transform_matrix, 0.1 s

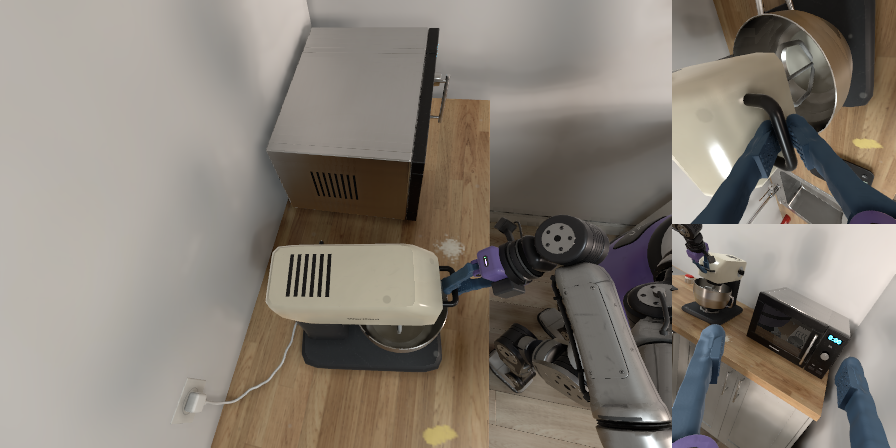R 344 -293 429, 41 91 -7, 91 -40 11, 100. L 290 502 287, 33 54 -77, -45 -63 -63, 6. Camera 200 722 917, 46 -16 -87, -54 -83 -13
right matrix: -0.075 0.907 0.413 0.344 0.112 -0.404 0.908 -0.293 0.991 0.114 -0.072 0.429; gripper: 0.100
left matrix: 0.830 -0.453 0.327 0.290 -0.557 -0.629 0.542 0.502 -0.039 -0.632 -0.774 0.287; gripper: 0.006

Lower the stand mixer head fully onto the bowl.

right matrix: -0.076 0.907 0.414 0.342 0.111 -0.405 0.908 -0.294 0.991 0.115 -0.070 0.429
left matrix: 0.829 -0.459 0.319 0.286 -0.557 -0.631 0.540 0.498 -0.046 -0.625 -0.779 0.284; gripper: 0.007
